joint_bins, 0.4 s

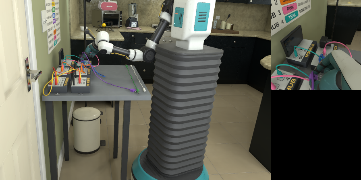R joints 22 0 85 -46 -86 114, 542 -362 964, 56 -17 -81, -29 -96 0, 0, tips 15 37 124, 17 58 126, 6 45 63, -10 43 56, -22 42 51. Torso joints 415. Base. Camera 943 1206 1338, -43 -84 -34, -90 44 6

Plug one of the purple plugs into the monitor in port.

147 145 135 145 108 112 0 128 128 128 128 128 128 128 128 128 128 128 128 128 128 128 128 128 128 128
